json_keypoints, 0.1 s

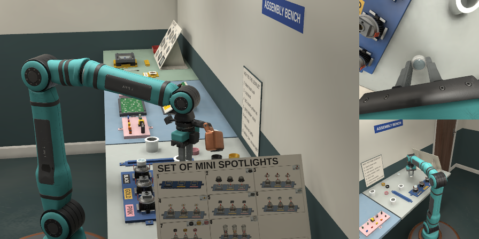R 499 -273 110, 0 0 -100, 71 71 0, 32. Base. Camera 118 -1952 858, 20 92 -33, 98 -21 -1
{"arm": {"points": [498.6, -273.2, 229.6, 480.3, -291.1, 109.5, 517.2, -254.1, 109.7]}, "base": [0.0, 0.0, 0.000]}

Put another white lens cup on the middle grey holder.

{"arm": {"points": [436.0, -275.4, 234.5, 422.9, -293.9, 114.5, 448.8, -255.6, 114.6]}, "base": [0.1, 0.2, 0.000]}
